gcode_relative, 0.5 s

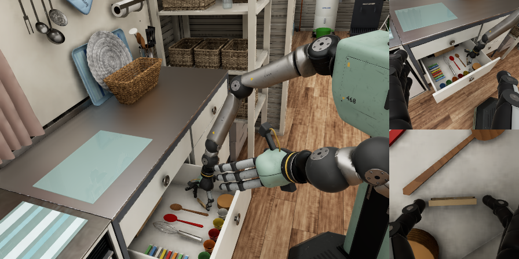R 504 -471 22, 28 3 -96, 20 -98 2, 86, tips 0 -53 145, 23 101 131, 0 51 147, -23 99 132. L 570 50 637, 17 -86 -48, -98 -19 0, 126, tips 0 76 145, 23 -74 147, 0 -74 147, -23 -74 147. Camera 868 541 1095, -29 -80 -52, -92 39 -9

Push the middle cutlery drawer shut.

T1 G91 G1 X-0.1 Y-0.2 Z13.8 A0.0 B0.0 C0.0 S86.1
T1 M100 (index) 0.0 1.1 -1.3
